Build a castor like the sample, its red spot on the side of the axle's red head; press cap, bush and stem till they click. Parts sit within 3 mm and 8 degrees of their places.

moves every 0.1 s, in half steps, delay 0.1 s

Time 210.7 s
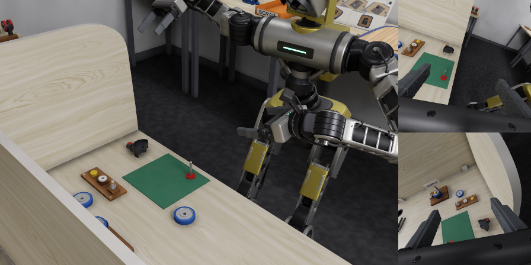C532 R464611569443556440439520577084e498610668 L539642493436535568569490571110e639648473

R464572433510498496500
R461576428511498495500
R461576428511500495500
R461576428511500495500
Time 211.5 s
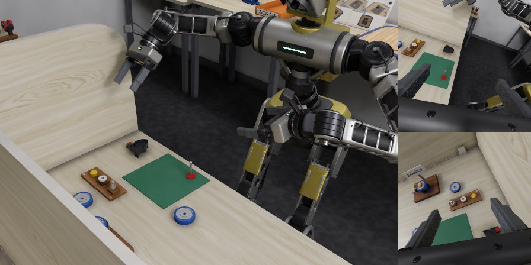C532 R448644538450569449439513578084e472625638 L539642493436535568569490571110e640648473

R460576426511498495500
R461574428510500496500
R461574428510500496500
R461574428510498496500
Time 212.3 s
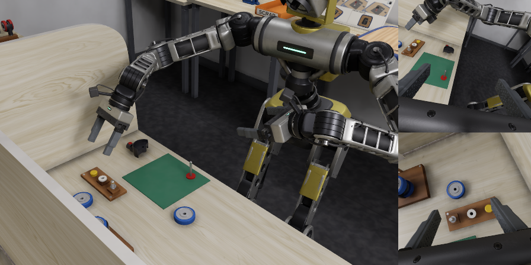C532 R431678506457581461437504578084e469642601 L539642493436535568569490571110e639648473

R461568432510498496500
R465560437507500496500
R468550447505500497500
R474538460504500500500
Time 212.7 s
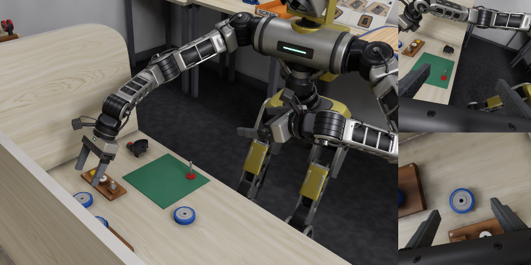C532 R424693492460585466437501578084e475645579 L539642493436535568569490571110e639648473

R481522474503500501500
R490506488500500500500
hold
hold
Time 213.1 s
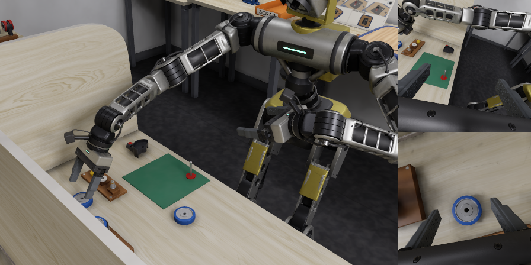C532 R421697488461586468437500577084e481642566 L539642493436535568569490571110e639648473

hold
hold
R498518501
R498538501
R500546500
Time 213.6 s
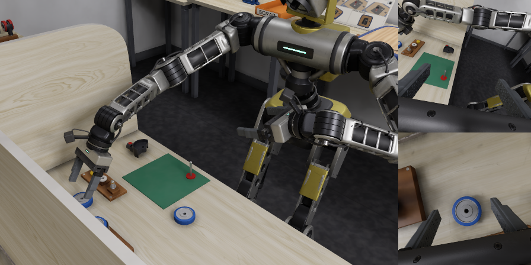C532 R421698488460586467437500577084e481642566 L539642493436535568569490571110e639648473

R499538498
R500526500
R500514500
hold
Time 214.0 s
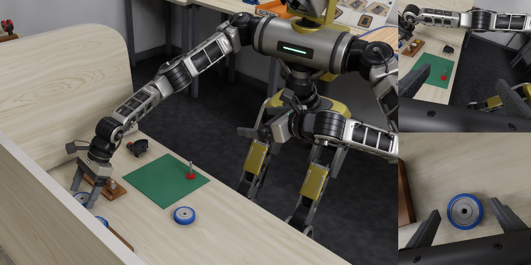C532 R421706487460586467437500577084e485644562 L539642493436535568569490571110e639649473

hold
hold
R500500500500500500462
hold
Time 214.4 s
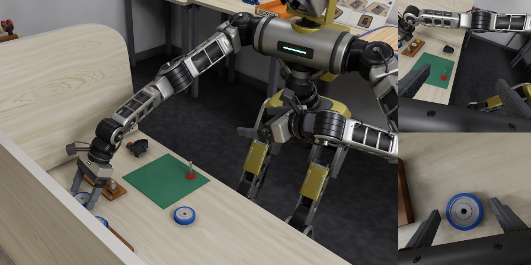C532 R421707488460586467437500577084e485644561 L539642493436535568569490571110e639649473

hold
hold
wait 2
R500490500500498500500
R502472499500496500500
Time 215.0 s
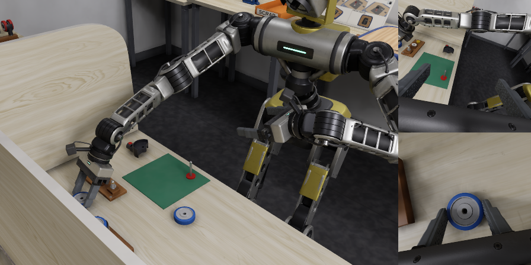C532 R421707488460586467437500577058e485644561 L539642493436535568569490571110e639649473

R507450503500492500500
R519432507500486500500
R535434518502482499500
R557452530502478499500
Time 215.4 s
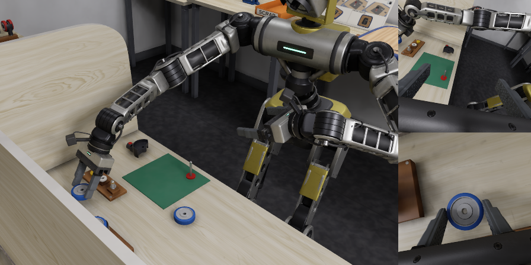C532 R422697488462586465432500573059e479643570 L539642493436535568569490571110e639649473

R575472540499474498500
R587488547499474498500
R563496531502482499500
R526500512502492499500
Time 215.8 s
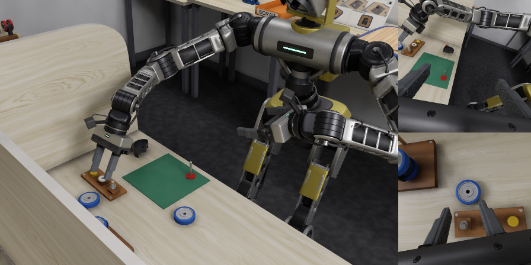C532 R435690495468586460422500562046e472646589 L539642493436535568569490571110e639649473

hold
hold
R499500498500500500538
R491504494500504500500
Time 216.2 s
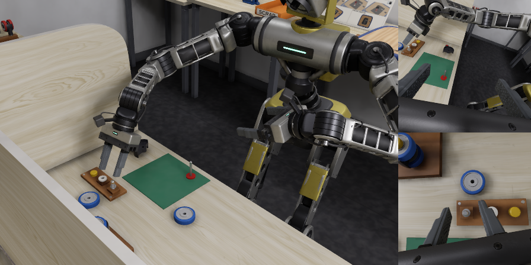C532 R440690498470586459418500558046e472646591 L539642493436535568569490571110e639649473

R480510487500510500500
R464516478500518500500
R456520471500522500500
R452522469500522500500
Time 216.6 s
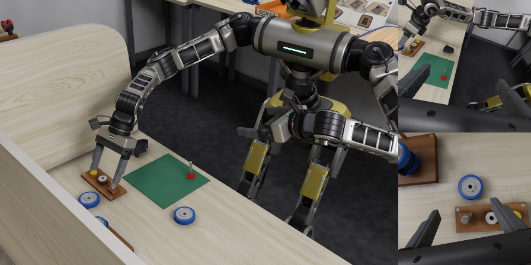C532 R437691496468586460421500562084e473646586 L539642493436535568569490571110e639648473

R456520471500522500500
R467516478500518500500
R477510486500512500500
R488504493
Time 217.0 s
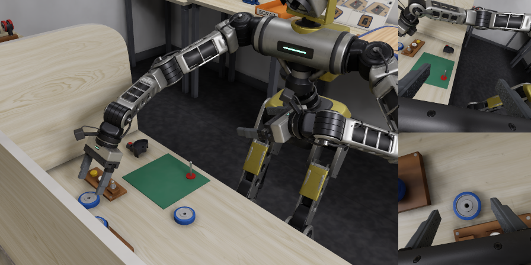C532 R427696489463586466433500574084e478645573 L539642493436535568569490571110e639648473

hold
hold
hold
R498520501
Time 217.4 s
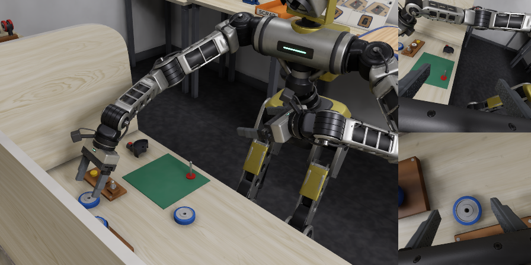C532 R426696488462586467435500576084e479644571 L539642493436535568569490571110e639648473

R498540501498500501500
R500548500
R499540498
R499526498
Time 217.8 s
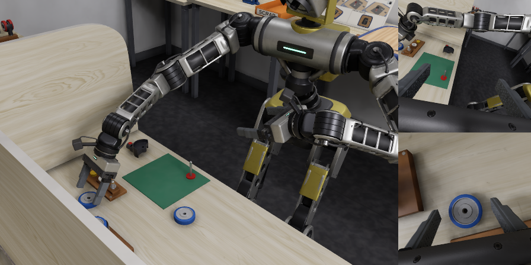C532 R426704488461586467435500576084e480646570 L539642493436535568569490571110e639649473

R500516500
hold
hold
R502500499500500500462
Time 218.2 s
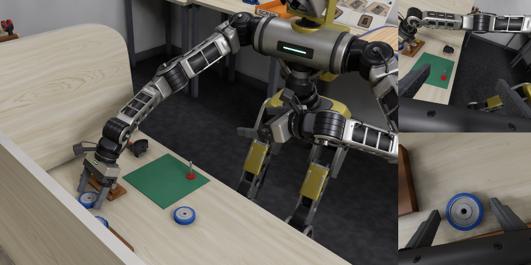C532 R426707488461586467435500576084e482647568 L539642493436535568569490571110e639649473

hold
R500500500
hold
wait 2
R500496500
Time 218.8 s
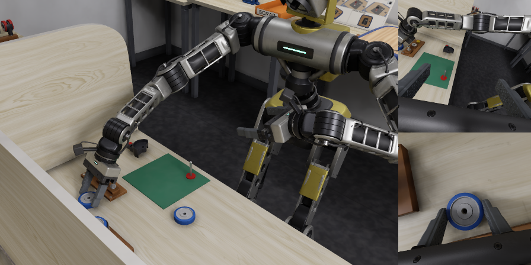C532 R426707488461586467435500576058e482647568 L539642493436535568569490571110e639649473

R500482500500498500500
R503462501500496500500
R512440507500490500500
R527428513500484500500
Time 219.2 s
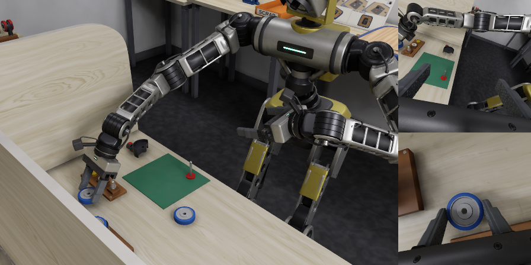C532 R426702488462586466433500574058e480646570 L539642493436535568569490571110e639649473

R551440527500476500500
R575460540500472500500
R589482550502472499500
R594494551502472499500
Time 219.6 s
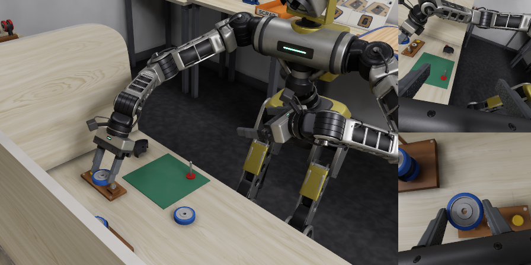C532 R438690495468586459421500562058e473646585 L539642493436535568569490571110e639649473

R594500551502472499500
R594500551501472497500
R594498551499470498500
R594498551500470500500
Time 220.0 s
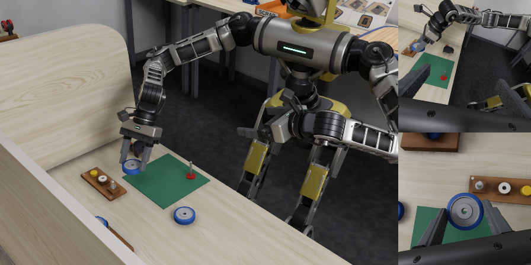C532 R458689506477586454410500544058e470647601 L539642493436535568569490571110e639649473

R594498551502472499500
R594498551502472499500
R594498551501472497500
R593498550499472498500
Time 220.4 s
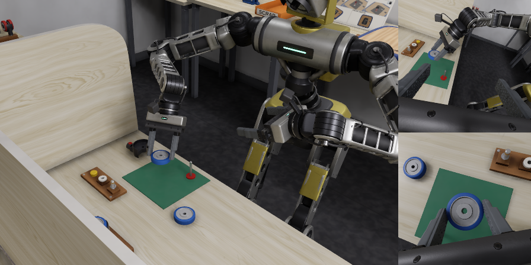C532 R478688517487586451403499525058e470646613 L539642493436535568569490571110e639649473

R587498547500474500500
R575500542502476499500
R555500531502482499500
R536500520500488500500
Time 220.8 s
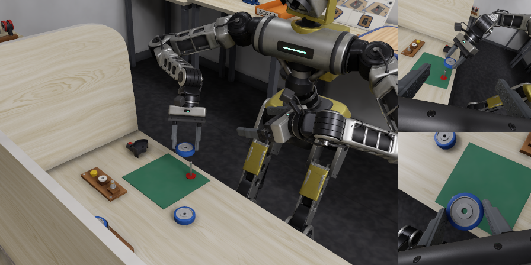C532 R495688527496586449400499507058e471644621 L539642493436535568569490571110e639649473

R518500510
hold
hold
hold
R499502487
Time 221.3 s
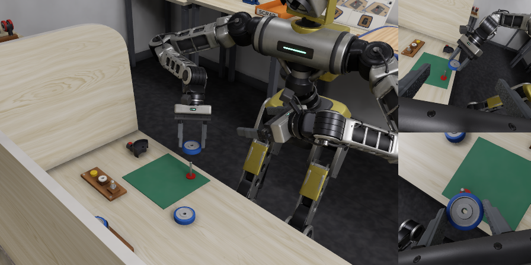C532 R499688529498586449400499503058e471644623 L539642493436535568569490571110e639649473

R500506474
R498510463
R497510459
R498508463
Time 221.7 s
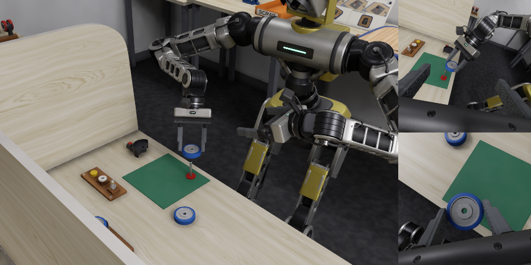C532 R499689524498586449400499503058e471647618 L539642493436535568569490571110e639648473

R500506474500500500500
R499510487
R500516496
R498522501
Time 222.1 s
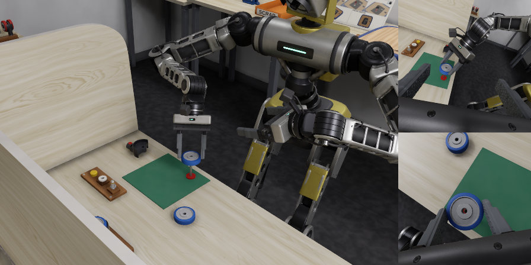C532 R498691518498586449400499503058e471650612 L539642493436535568569490571110e639648473

R501528502
R500536500
R500544500
R500542500e504508502
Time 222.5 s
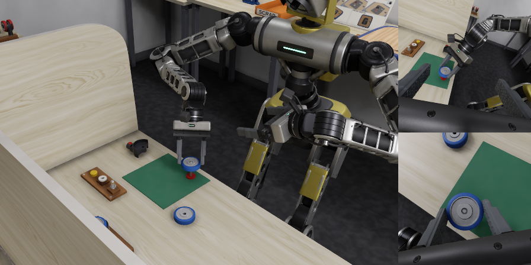C532 R498697518498586449400500503058e472652613 L539642493436535568569490571110e639648473

R501538502
R500524500
R500514500500500500526
hold
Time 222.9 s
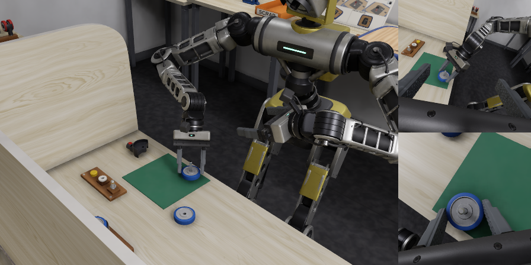C532 R498705518498586449400499503058e473654614 L539642493436535568569490571110e639649473

R500502500
hold
R500496500
R500480500
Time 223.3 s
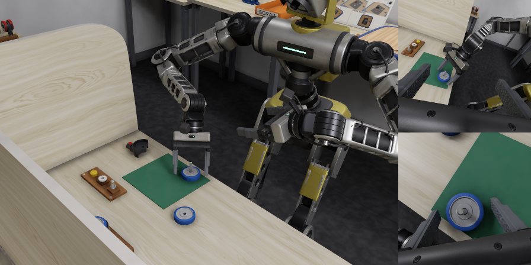C532 R498706518498586449400499503084e474654613 L539642493436535568569490571110e639649473

R498458501
R495438503501506497500
R491430508502514496510
R483448514504524495500
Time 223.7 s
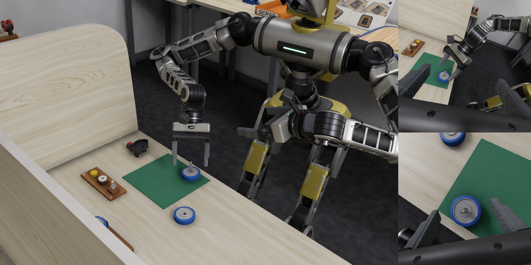C532 R498696519498586449400501506085e472651613 L539642493436535568569490571110e639649473

R474476519505532492500
R470494519506536491500
R471500521506538491500
R471502521505538492500
